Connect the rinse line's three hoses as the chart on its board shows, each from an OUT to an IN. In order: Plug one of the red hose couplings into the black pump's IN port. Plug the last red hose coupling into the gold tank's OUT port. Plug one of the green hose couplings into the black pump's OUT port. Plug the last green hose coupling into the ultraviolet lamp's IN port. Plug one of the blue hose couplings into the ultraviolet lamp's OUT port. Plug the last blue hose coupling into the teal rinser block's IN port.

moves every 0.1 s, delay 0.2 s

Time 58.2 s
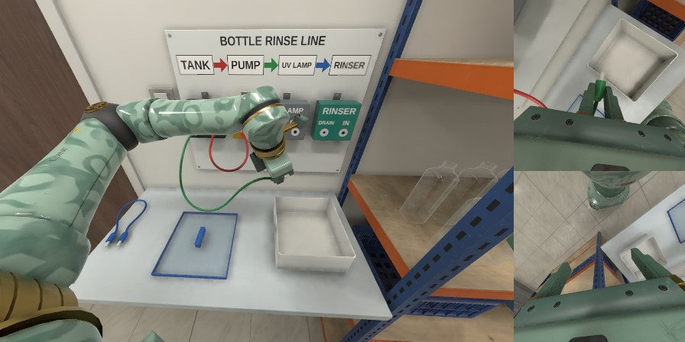C534 R563533262500600500412500548110e614502219 L512571347522588541538531413017e428531332 E529534

hold
hold
hold
hold
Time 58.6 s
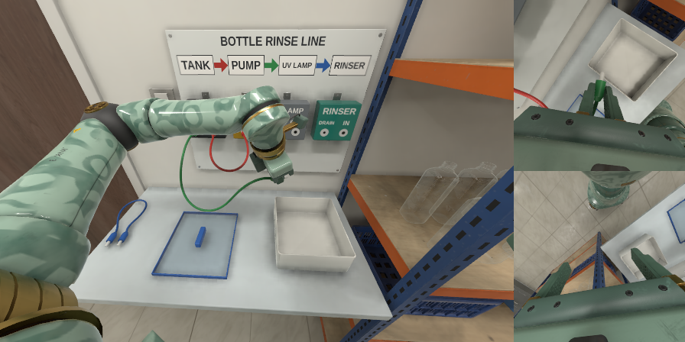C534 R563533262500600500412500548110e614502219 L512571347522588541539531413017e428531333 E529534

L500497503500496499500
L501494508500490499500
L502490517500482497500
L502486524500474496500
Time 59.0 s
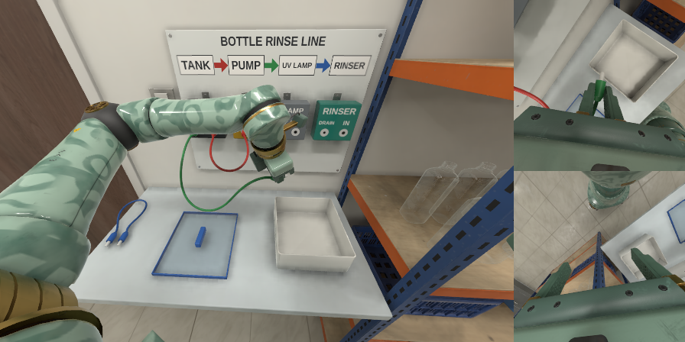C534 R563533262500600500412500548110e614502219 L512570348521588542543530415017e429531333 E529534

L501484530500470495500
L500485533501468494500
L499486535503468493500
L498487535504469493500
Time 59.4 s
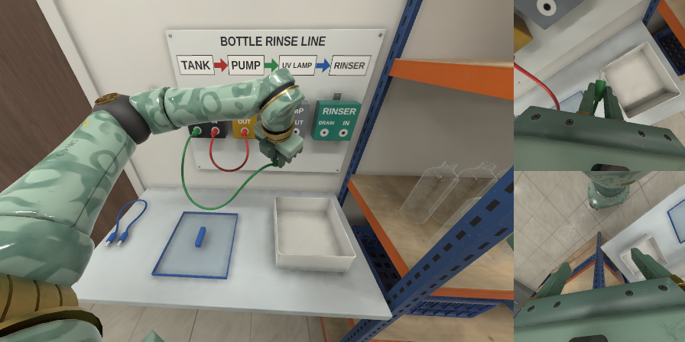C534 R563533262500600500412500548110e614502219 L512564359510588547574526438017e435528333 E529534

L498488534504470493500e519486497
L498491532505473494500e519484496
L498494523504481495500e514489497
L498498513503489497500
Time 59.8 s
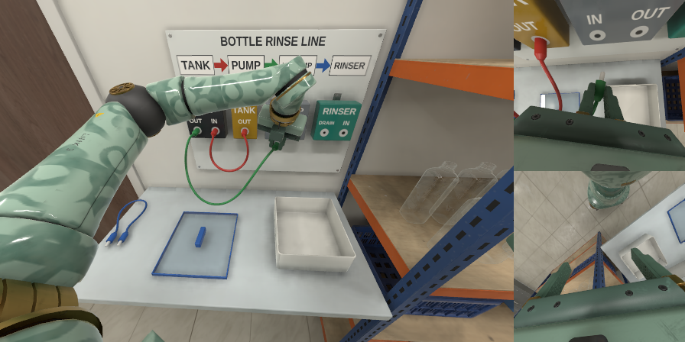C534 R563533262500600500412500548110e614502219 L512559374495585552596518479017e443524333 E529534

L498498507502494499500
hold
hold
L500500499
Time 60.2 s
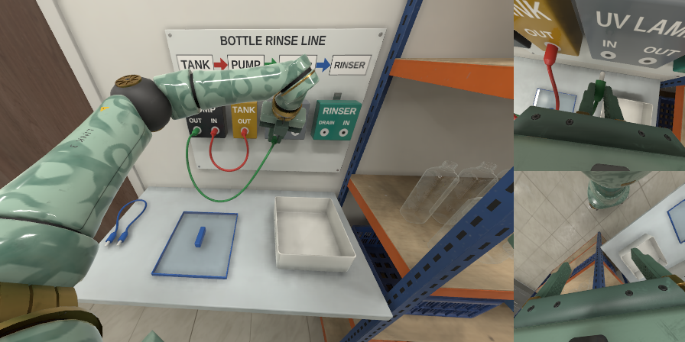C534 R563532262500600500412500548110e614502219 L511558380490583554599516495017e447520331 E529534

hold
hold
L500499499500500499500
hold
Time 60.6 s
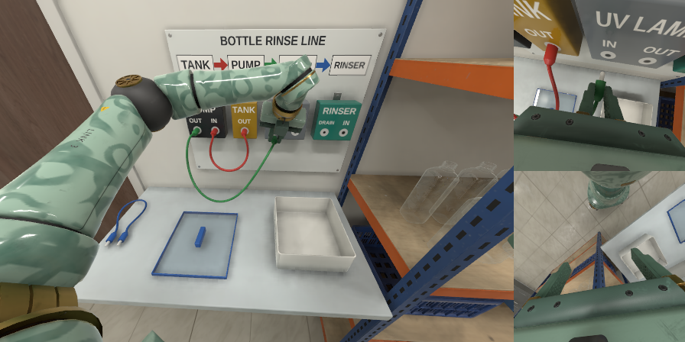C534 R563532262500600500412500548110e614502219 L511558380490583554599516495017e447520332 E529534

hold
L500500500
hold
L500499501
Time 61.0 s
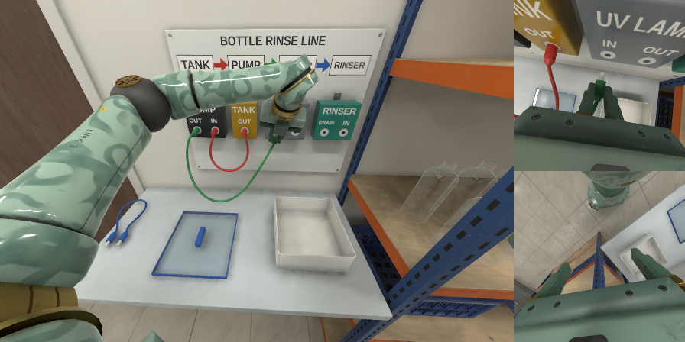C534 R563532262500600500412500548110e614502219 L511558380490583554599515495017e447520332 E529534

L501498507
L502498513500499500500
L503498516
L502498516
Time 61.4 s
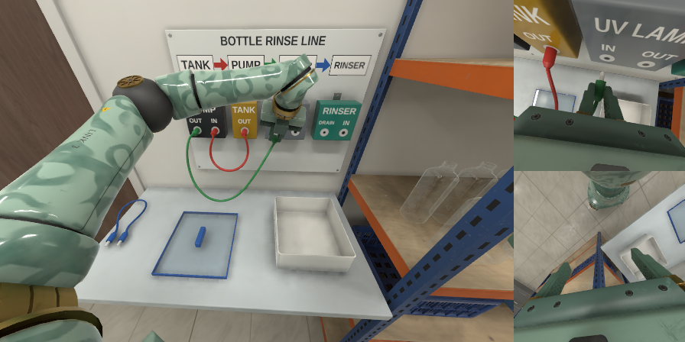C534 R563532262500600501412500548110e614502219 L511558382490584554599515495017e448521332 E529534

L501498513
L501499512
L501500511
L500501512501500500500
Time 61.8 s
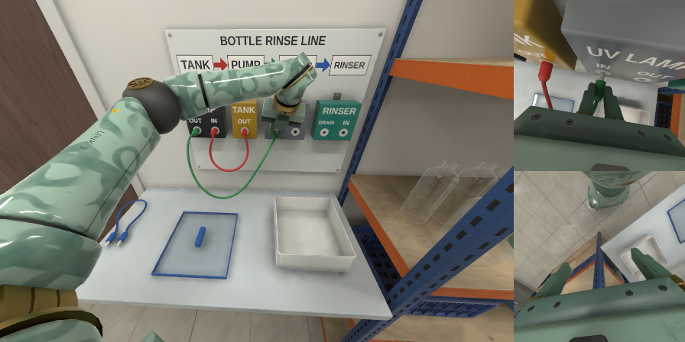C534 R563532262500600500412500548110e614502219 L512557388490584554599515496017e451521332 E529534

L500502516502501500500
L500502517503501500500
L500502518
L501503518
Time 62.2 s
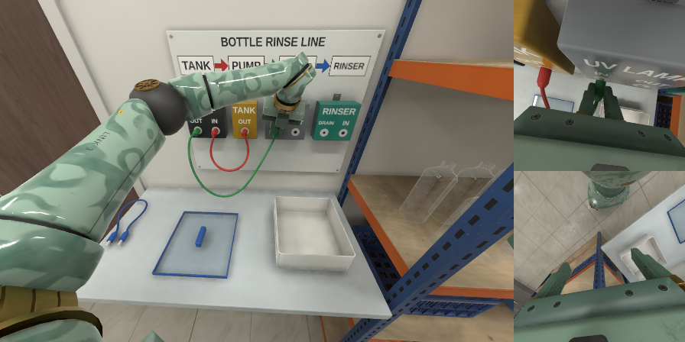C534 R563532262500600501412500548110e614502220 L513557392490584553599515496017e454522333 E529534

hold
L500502513
L499501506503501500500
L499501500502501500500
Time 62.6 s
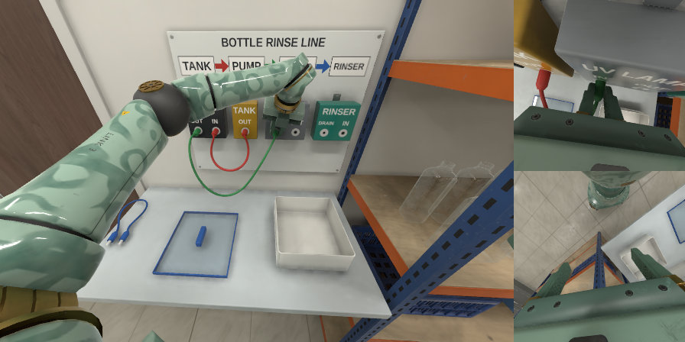C534 R563532262500600501412500548110e614502220 L513557393489584553599515496017e456523333 E529534

L499500498
L499500498
L500500498500500500500
hold
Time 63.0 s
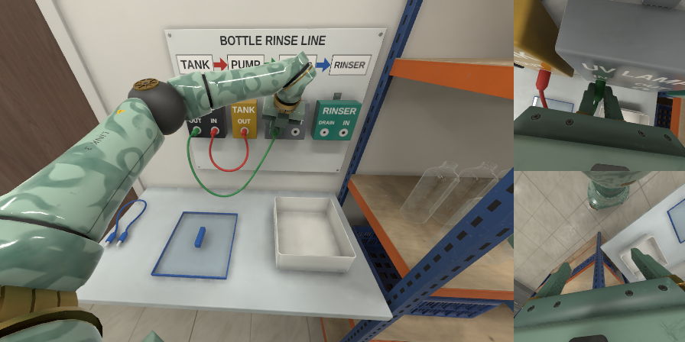C534 R563532262500600500412500548110e614502218 L512557392489583554599515496017e454522331 E529534

hold
hold
L499500497499500500512
hold
